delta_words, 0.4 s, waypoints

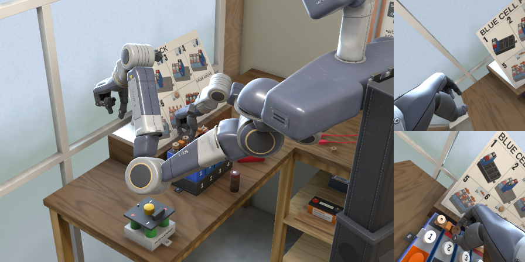R -25 939 1498, 0 100 0, -80 0 60, 7, tips 15 31 125, 15 63 126, 7 44 70, -10 42 62, -21 40 56. L -223 761 1344, 0 100 0, 78 0 -62, 14, tips 15 -26 125, 15 -67 125, 6 -44 74, -10 -40 66, -22 -39 59. Base. Camera 1085, 1 52 85, 100 -1 0

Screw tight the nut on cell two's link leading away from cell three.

R left 1 near 1 tipaway 0 open 4t491498500i509502500m500500499r500500500l500500500 L right 0t500500500i500500500m500500500r500500500l500500499 B500500500
